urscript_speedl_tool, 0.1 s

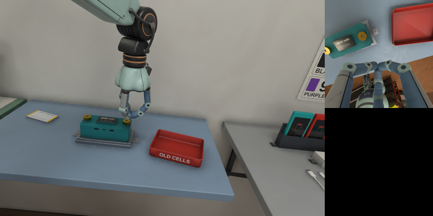R -57 283 510, 0 100 0, 64 0 -77, 1, tips 0 -12 140, 6 2 139, -6 2 139. Camera 1275, 5 44 90, 99 -12 0

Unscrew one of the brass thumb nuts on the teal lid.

speedl(in_tool([0.016, -0.150, 0.038, -0.04, -0.06, 1.75]), a=5)
rq_move(194)
set_thumb([0.000, 0.000, 0.000])
set_index([0.000, 0.000, 0.000])
set_middle([0.000, 0.000, 0.000])
